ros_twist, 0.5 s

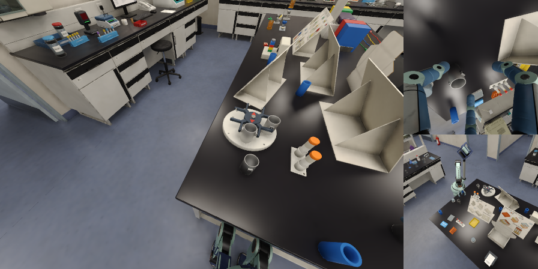R 329 -274 157, 36 -25 -90, 73 -53 44, 88, tips 0 -52 146, 45 26 147, -45 26 147. Base. Head 23 53. Camera 56 239 549, 55 23 -80, 39 -92 0

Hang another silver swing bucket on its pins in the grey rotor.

twist: {linear: {x: -0.047, y: -0.150, z: -0.005}, angular: {x: -0.04, y: -0.08, z: -0.24}}
gripper: {position: 0.088}
thumb: {thumb_x: 0.000, thumb_y: 0.000, thumb_z: 0.000}
index: {index_x: 0.000, index_y: 0.000, index_z: 0.000}
middle: {middle_x: 0.000, middle_y: 0.000, middle_z: 0.000}
cmd_vel: {linear: {x: 0.000, y: 0.000}, angular: {z: 0.000}}
head: {pan: 0.00, tilt: 0.00}
